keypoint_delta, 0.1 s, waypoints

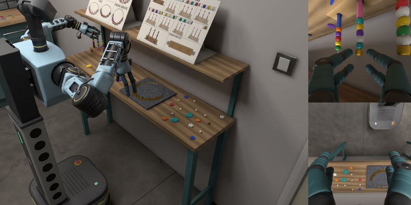R -139 635 1012, 0 100 0, -67 0 74, 112, tips 19 -66 131, 19 66 131, -19 66 131, -19 -66 131. L -417 732 1885, 88 47 10, -11 0 99, 26, tips 19 21 131, 19 -21 131, -19 -20 131, -19 21 131. Base. Camera 1706, 0 58 81, 100 -1 0

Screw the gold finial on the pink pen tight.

R500500500501500499500501499m500500500r500500500 L517499448432502598483502609t500500499i500499500m500500500r500500500 B500499500
